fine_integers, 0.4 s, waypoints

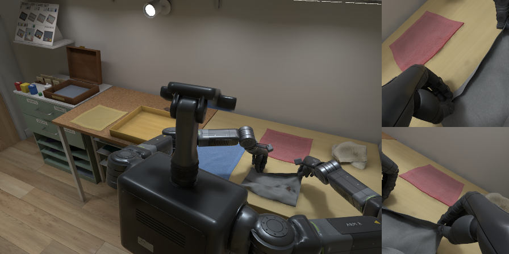R 632 -204 818, 18 30 -94, 94 22 25, 0, tips 15 41 125, 21 51 126, 4 47 126, -13 47 122, -28 49 109. L 619 -32 771, -15 -12 -98, -97 23 12, 7, tips 16 -33 124, 21 -54 126, 4 -56 125, -12 -57 121, -28 -55 109. Base. Camera -337 -272 1602, 71 46 -54, 54 -84 -1
63239,-20411,81850,-18556,-24222,-5466,0,1500,4084,12459,2117,5094,12580,411,4740,12568,-1269,4664,12197,-2769,4867,10935,61932,-3213,77069,18412,-23068,19,674,1554,-3302,12391,2131,-5380,12573,413,-5572,12521,-1240,-5662,12130,-2809,-5513,10918,0,0,0

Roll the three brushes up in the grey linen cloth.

63265,-20429,81861,-18548,-24215,-5484,27,1710,5958,11732,2040,3888,12084,467,4172,12259,-1267,4703,12193,-2769,4942,10932,62133,-3056,77026,19499,-22840,376,0,1516,-3890,12495,2132,-4780,12429,413,-4782,12527,-1242,-5019,12134,-2774,-4911,10926,-1,-3,-2
